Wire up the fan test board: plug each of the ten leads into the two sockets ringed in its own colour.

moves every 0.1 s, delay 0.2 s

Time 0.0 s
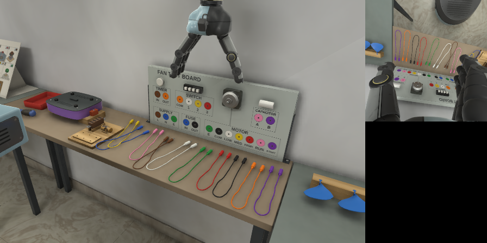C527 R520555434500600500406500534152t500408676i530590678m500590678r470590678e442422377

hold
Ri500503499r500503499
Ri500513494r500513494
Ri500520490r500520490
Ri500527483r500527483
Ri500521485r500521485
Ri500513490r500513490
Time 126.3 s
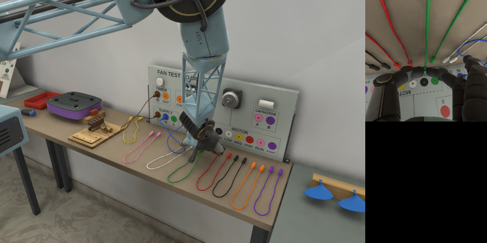C527 R528641470520573565413483547004t500483659i530597675m500510661r470598675e503494361

R501446510508504491500t500512493m500482488
R501443510509504491500t500511493i500499501
R501443510509504491500t500513492i500499500m500480487e485469497
R501443510509504491500t500515491m500477484e485469496
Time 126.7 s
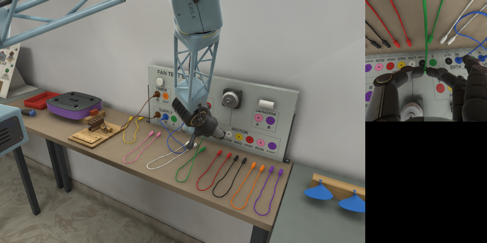C527 R528622474530565570414487549004t500483659i530595676m500510661r470595676e499482360

R501443510508504491500t500516490m500474482e484470497
R501443510508503491500t500518488i500501500m500472479e483471497
R501443509508503491500t500520486m500469476e482471497
R501443509508503492500t500521486m500468475e482472497
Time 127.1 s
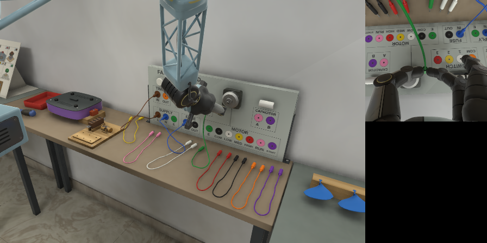C527 R529599478542551575416491553004t500483659i530594676m500510661r470594677e492469359

R500443509507503492500e481472497
R500443509507502492500
R501443508507502493500
R501443508508502493500e479474498
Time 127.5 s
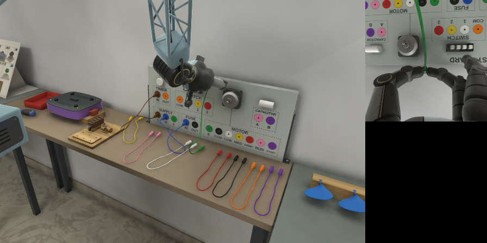C527 R529575482550538578417495556004t500483659i530595676m500510661r470594677e484456358

R501443508507503493500t500518488i500498501m500472479r500498500e479476497
R501443508507503492500t500515490i500496502m500476483r500496501e478477498
R501443508506502493500t500513492m500479486r500497501e476477499
R500445507506501494500t500514491i500499500r500501500e475476497
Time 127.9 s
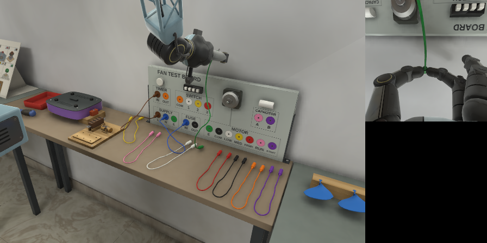C527 R530551485556526579419498558004t500483659i530594677m500510661r470594677e475445357

R500448503504501496500t500516490i500502499m500476483e473476495
R499454499502500498500t500515490i500502499e471476492
R498461497500498499500t500512493i500499500m500481488r500498501e473479489
R499469495t500511493i500499500m500483489r500499500e478484488
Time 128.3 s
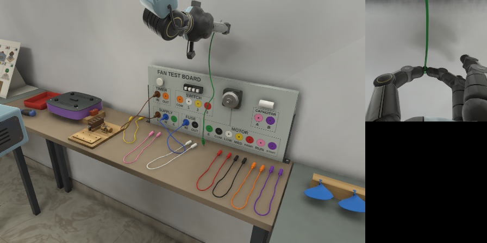C527 R530529487559515579420500560004t500483659i530592678m500510661r470593677e464435356

R499478494500498500500i500501500r500501500e484489488
R499486493500497500500i500502499r500502499
R498492493500497500500
R498497492500497500500
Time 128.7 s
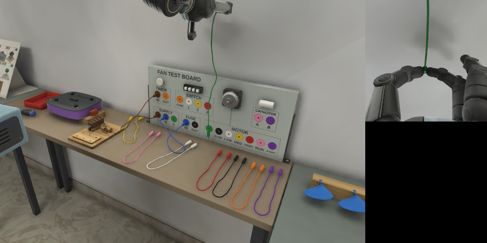C527 R530515486558515580419500558004t500483659i530592677m500510661r470592677e454428351

R498499493499497501500
R498500493499497501500
R498500493500497500500
R498502492500497500500
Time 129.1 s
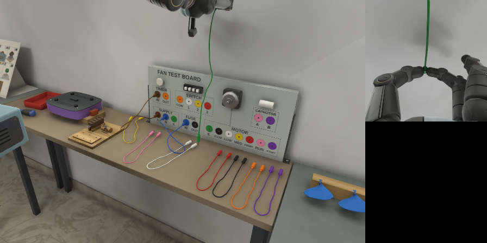C527 R529513483554516583416500555004t500483659i530593677m500510661r470594677e452427346

R499504493499497500500
R498507493
R497511495500498500500
R498516495500498501500
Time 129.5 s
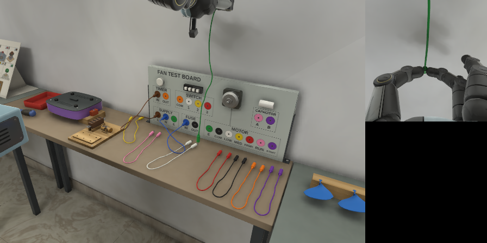C527 R528514480551517584414500551004t500483659i530593677m500510661r470594677e453428342

R500521496e517514494
R500526497500499500500e520516497
R499529496498499501500e517513500
R497530491496500502500e510507499
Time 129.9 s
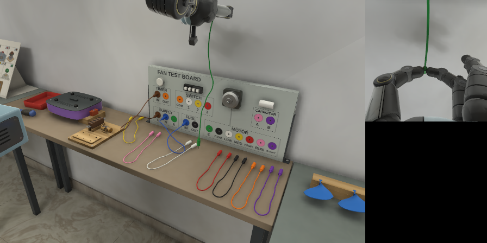C527 R527520478549518586413500549004t500483659i530593677m500510661r470594677e457431340

R495530484493500504500i500501500m500481488r500501500
R494531479490500506500m500483489
R494532476488500507500m500481488
R493535475488500507500t500514491m500479485
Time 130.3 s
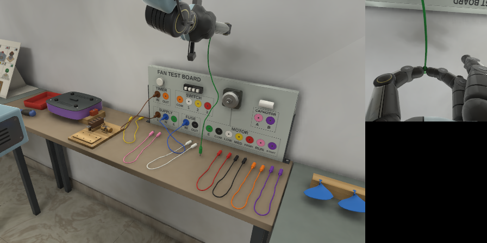C527 R526532474548523585413500549004t500483659i530594677m500510661r470594677e462435339

R493538475488500507500t500516490m500476483e497498498
R494541476487500507500t500517489m500473480e501500501
R494545477487500507500t500519487m500470477e504502505
R493549478487500507500t500521485m500468474e507504511
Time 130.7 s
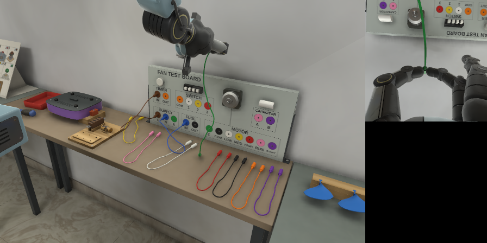C527 R524547464545540580413500549004t500483659i530594677m500510661r470595677e460433338

R492552480487500508500e510506515
R489553482488500508500e513508518
R485553484491501507500e516512519
R481552486493501506500e518515520
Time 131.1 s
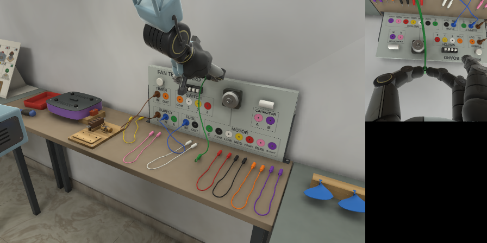C527 R521567455540558571412500548004t500483659i530594677m500510661r470595677e463435341

R477551492494500506500e520518522
R474550498495500506500e522520526
R471548508496500506500
R470543518498500505500
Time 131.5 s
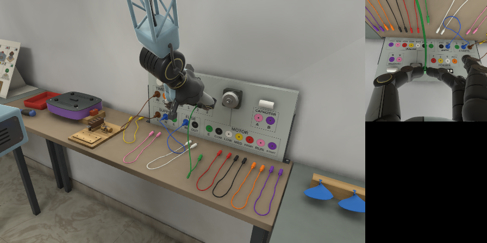C527 R513589449534568565413497549004t500483659i530594677m500510661r470595677e471442348

R469538529498500504500
R469533535499500504500e513523550
R469530539499500504500e511523549
R470529539499500503500t500520487m500470477r500499500e509525548
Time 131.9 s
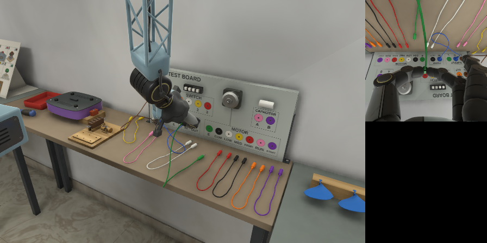C527 R501607455529572563413493549004t500483659i530594677m500510661r470595677e480452363

R471528540500500503500t500520486m500469476e506525549
R472528543500500503500t500521485m500468474e503526549
R477527545500500503500r500501500e501527548
R482527547e500528547
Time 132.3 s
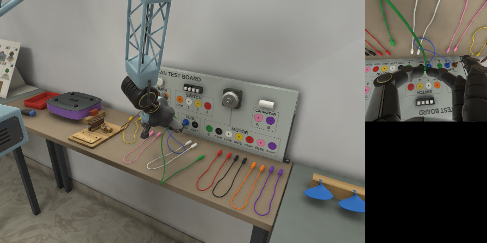C527 R489620471525574562413489549004t500483659i530594677m500510661r470594677e484462383

R489525547500500502500
R496522547
R503517544
R508510539500499500500e494514524
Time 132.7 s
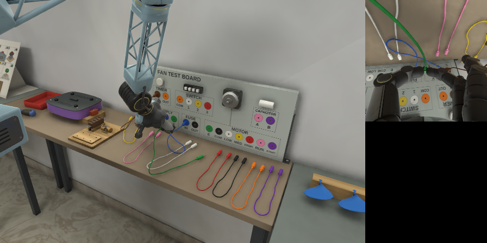C527 R481631490523575562414486548004t500483659i530594677m500510661r470595677e484474402

R512504532e496510515
R514500527e496506512
R511500519e497504509
R505500510t500518488i500498500m500472479r500498500e499502504
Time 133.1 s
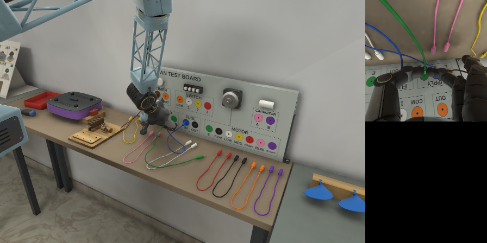C527 R484636506522575562413485548004t500483659i530594677m500510661r470595677e482480413

Rt500516490i500495502m500475483r500496501e500501500
Rt500513493i500494502m500480488r500495502
Rt500512493i500498501m500482489r500498501
Ri500502499r500501500
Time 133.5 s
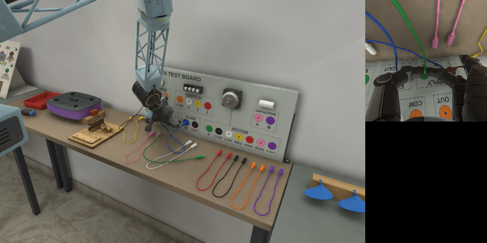C527 R486636512522575562413485548004t500483659i530592677m500510661r470592677e481481416

hold
Ri500503499r500503499
hold
hold
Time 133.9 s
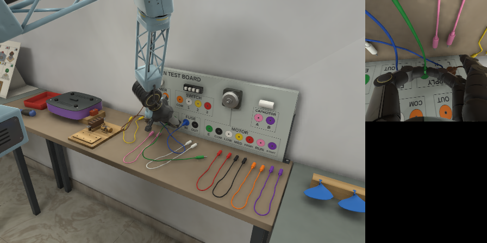C527 R487636511522575562413485548004t500483659i530591677m500510662r470592678e481481416

Ri500501499r500501499
hold
hold
hold
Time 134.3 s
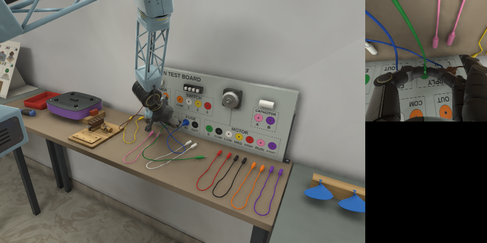C527 R486636511522575562413485548004t500483659i530593677m500510662r470593677e481481416

hold
R502499502
R504499505499501500500
R504499506
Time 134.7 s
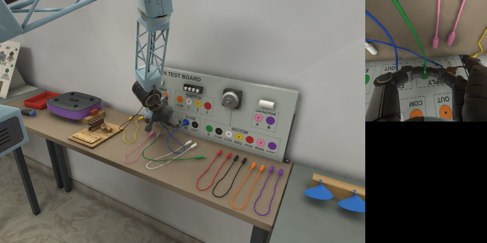C527 R487636511522575562413485548004t500483659i530594676m500510662r470594676e481481416

R503499506
R503500504500499500500
R503500504500497500500
R502500503501496500500t500513492m500480487r500501500
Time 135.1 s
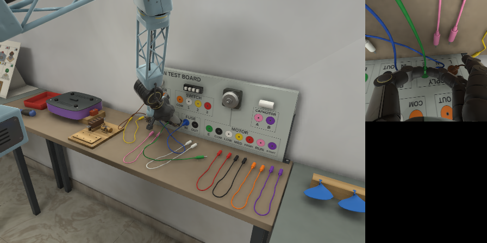C527 R488636514522576562414486549004t500483659i530594676m500510662r470594676e479481417

R501499501501495500500t500515491m500477485
R501500501501496500500t500514491i500499501m500478485r500499500
R501499503t500513492m500480487
R502500504t500512493m500482488
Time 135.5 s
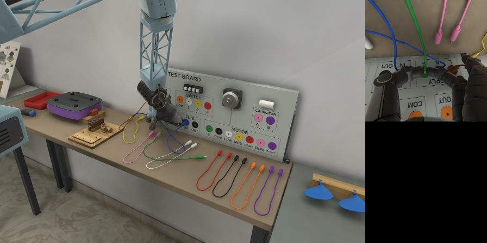C527 R489636515519575563411486543004t500483659i530594676m500510662r470595676e482482415

R502499505t500514492m500478486r500501500
Rt500516490i500501500m500476483
Rt500518489m500473480
Rt500519487m500470477
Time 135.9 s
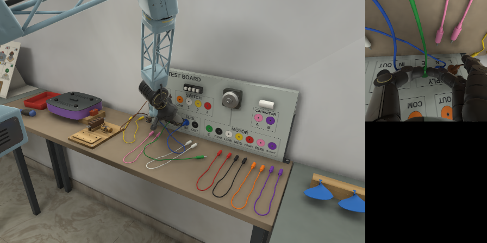C527 R489636516518575564411485542004t500483659i530594676m500510662r470594676e483483414

Rt500521486i500499500m500468475
Rt500522485m500467473
Rr500501500
R500500501t500516489i500508496m500475481r500508496
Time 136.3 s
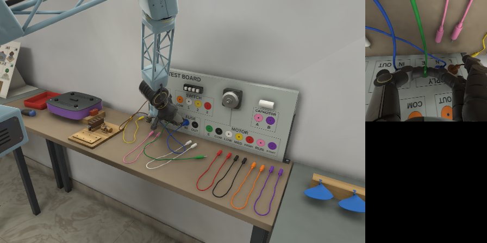C527 R489636516518575564411485542004t500483659i530595676m500511662r470594676e482483414

R500500500500499500500t500505495i500517491m500493492r500519490
R499502498t500497499i500522487m500506498r500523485
R497503496500498500500t500496499i500518488m500508498r500520486
R496506495501498499500t500495500i500516487m500509500e508508493
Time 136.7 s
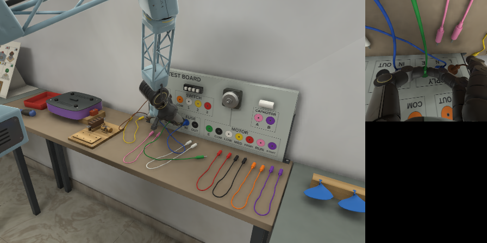C527 R490636516517575564410485542005t500483658i530606670m500511661r470609670e483483414

R497507497501498499500t500497500i500509492m500505500r500509492e508510494
R499507498t500499500i500505496m500501500r500505496
R499504500r500504496
R499502500
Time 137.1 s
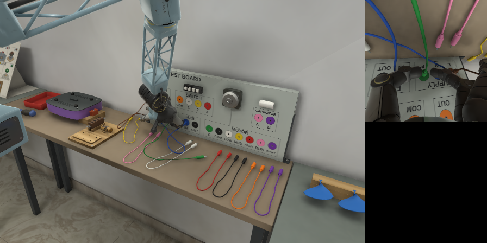C527 R488639514516574565409486539017t500479658i530624657m500519660r470622660e485486412

Ri500499501
Rt500502500m500499500
Rt500505500m500496500
hold
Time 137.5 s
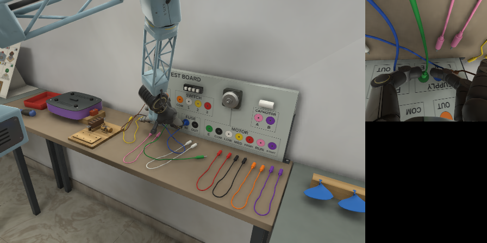C527 R488639514516574565409486539016t500479658i530625657m500519660r470625657e485487412

Rt500504500m500495500
Rt500504500m500495500
Rm500495500
Rt500504500m500495500
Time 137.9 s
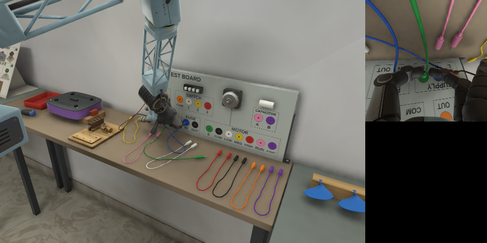C527 R488639514516574565409486539008t500483658i530625657m500515660r470625656e485487412

Rt500500499m500499500r500500501
R500500501t500504497i500498502m500493496r500496503
Rt500509495i500494505m500486492r500493506
Rt500512493i500491508m500483490r500491508
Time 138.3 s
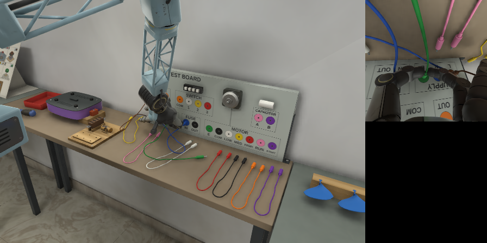C527 R488639514516574565409486539004t500485658i530625657m500512660r470626656e485487412

Ri500492506r500493505
Ri500492506r500495504
R500500502i500492506r500495504
R501500503i500492505r500493504
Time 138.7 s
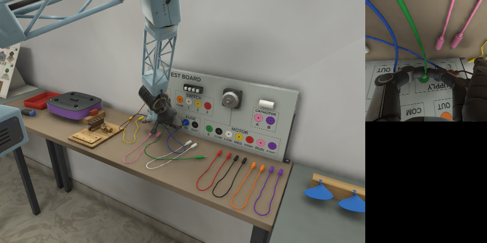C527 R488639514516574565409486539000t500486658i530614665m500509659r470612667e485487413

R502500504i500492505r500497502
R503499506
R504499508i500494503
R504499509
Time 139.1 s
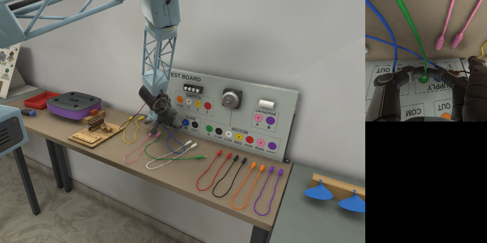C527 R488640515516574565409486539000t500486658i530606671m500509658r470604673e485488413

R506499509i500495502r500502498
R507500509i500495502
R505501508500500500500i500495502
R505500509
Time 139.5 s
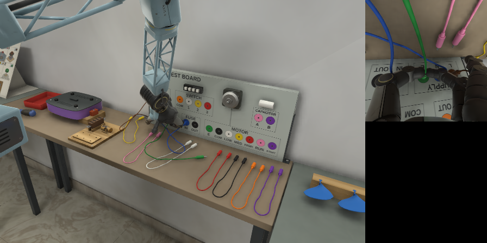C527 R489640517516574565409486539000t500486657i530599674m500509658r470604673e485488414

R505500509
R505500509
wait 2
R504500507t500509496i500502499m500487494r500503498
R503500505t500503498i500513493m500495498r500513491
R502499503t500496501i500525485m500505502r500521485
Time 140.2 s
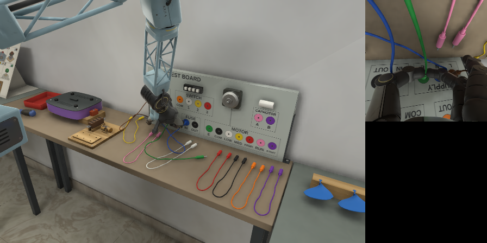C527 R489640517516574565409485539000t500486657i530595676m500509657r470601674e485489413

R501499501t500493501i500520487m500509503r500519487
R499499499t500493501i500515489m500509503
R498500496t500494501i500508493m500509503r500506494
R497499495m500508503r500506495
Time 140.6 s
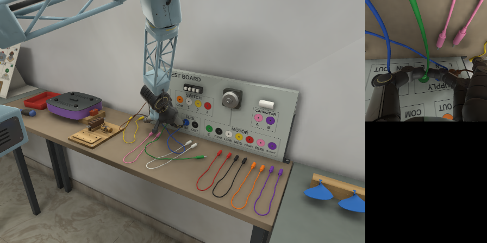C527 R489639517516574565409486539005t500484657i530616664m500512658r470617664e485488414

R497497493t500497501m500507502
R496492491t500494501m500509502
R497487488499500499500t500494501m500506501
R498483483495499498500t500497500m500500499e486471501
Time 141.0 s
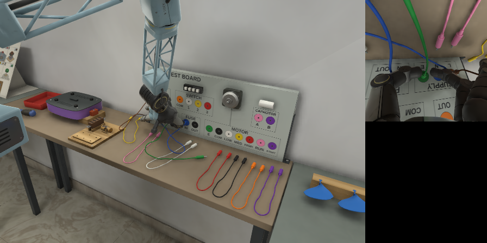C527 R488639515516574565409486539018t500479658i530624657m500520661r470625657e485487413

R499483478490499497500t500501500m500497499e474461510
R500481473486500496500
R502481469483501496500
R505480463483504496500t500501500e444452527
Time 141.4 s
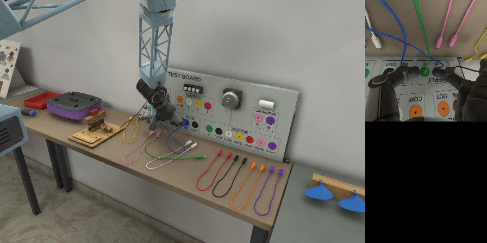C527 R488632507518579558408492539025t500475658i530624657m500523661r470625657e476471415

R509483457486508497500e449461522
R513491456493513498500e471476509
R516499461499517500500e495491496
R518506466504518500500
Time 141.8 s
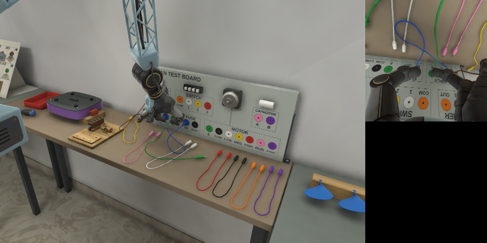C527 R490626493524587542410503544023t500476658i530624657m500522661r470625657e461458421

R519507471507517500500
R518508475508517500500
R520508478508517499500
R523509481508517498500
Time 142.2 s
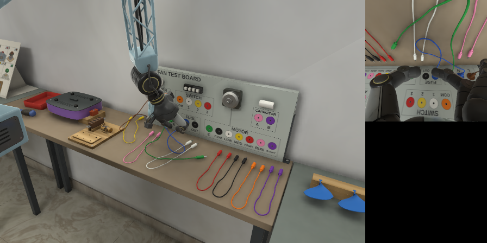C527 R497627479534586539423501564023t500476658i530624657m500522661r470625657e464457416

R525509483509517498500e524519483
R528509485509517498500e524521484
R529509487508516497500e521521488
R526508491507514497500
